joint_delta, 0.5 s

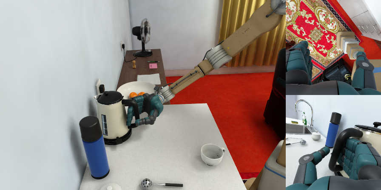R joints 9 40 38 -13 49 125, 587 -599 119, 99 13 -1, 13 -97 23, 25, tips 0 -26 180, 43 25 184, 14 25 184, -14 25 184, -43 25 184. L joints 24 123 133 130 -87 132, 283 336 503, 0 0 -100, 0 -100 0, 156, tips 0 97 180, 43 -93 183, 14 -93 183, -14 -93 183, -43 -93 183. Torso joints 734. Camera 1095 23 701, -58 -64 -50, -72 69 -6

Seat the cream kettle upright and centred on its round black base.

R456490601540393540520t500489501i500512500m500510500r500510500l500510500 L498504499502503497500
